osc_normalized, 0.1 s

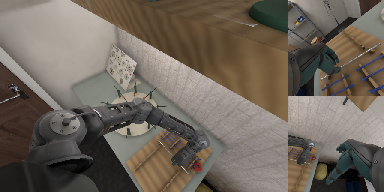R 361 -49 1300, 0 0 -100, 100 0 0, 96, tips 15 -12 123, 21 106 124, 4 106 125, -13 107 122. L 434 127 840, 0 0 -100, 96 27 0, 16, tips 15 -32 124, 24 -62 125, 6 -62 125, -10 -40 66. Base. Camera 190 70 1640, 25 58 -78, 92 -40 0

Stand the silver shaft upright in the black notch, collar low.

[0.000, 0.000, 0.000, 0.000, 0.000, 0.000, -1.00, 0.000, 0.000, 0.000, 0.000, 0.000, 0.000, 0.000, 0.000, 0.000, 0.000, 0.000, 0.000, 0.000, 0.000, -0.020, 0.000, 0.000, 0.000, 0.67, 0.000, 0.000, 0.000, 0.000, 0.000, 0.000, 0.000, 0.000, 0.000, 0.000, 0.000, 0.000, 0.000, 0.000, 0.000]
